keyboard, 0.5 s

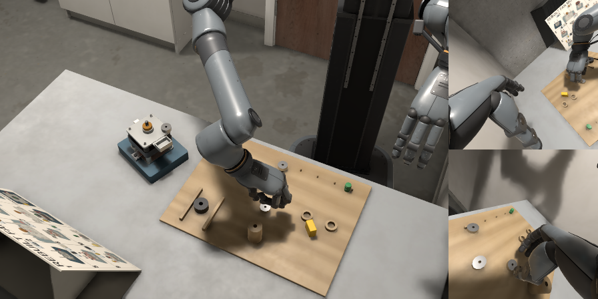R 65 973 660, 0 100 1, 97 0 -23, 31, tips 16 23 123, 26 71 125, 6 71 124, -13 40 67. L 333 722 625, 0 100 0, 56 0 83, 96, tips 17 13 122, 29 -106 123, 6 -107 125, -18 -107 121. Base. Camera 1038, -3 77 64, 100 3 0

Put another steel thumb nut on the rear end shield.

R> f34 w2 x1
